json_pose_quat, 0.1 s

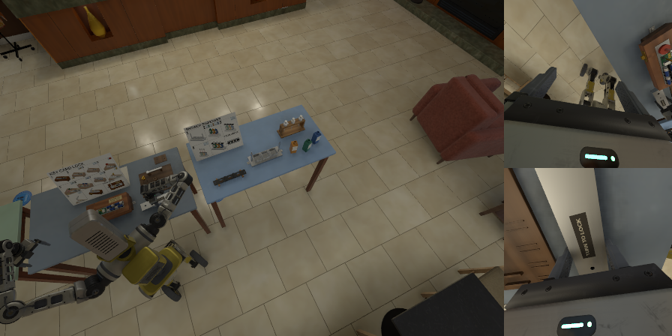R 309 -306 21, 0 0 -100, -90 44 0, 58. L 400 300 335, 0 0 -100, 20 -98 0, 110. Base. Camera -641 -262 1642, 30 -38 -87, -79 -61 -1
{"right": {"position": [0.309, -0.306, 0.021], "rotation": [0.000, -0.531, 0.847, 0.000], "gripper": 0.058}, "left": {"position": [0.400, 0.300, 0.335], "rotation": [0.002, -0.995, -0.101, -0.002], "gripper": 0.110}, "base": [0.000, 0.000, 0.000]}

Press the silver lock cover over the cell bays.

{"right": {"position": [0.310, -0.306, 0.021], "gripper": 0.048}}
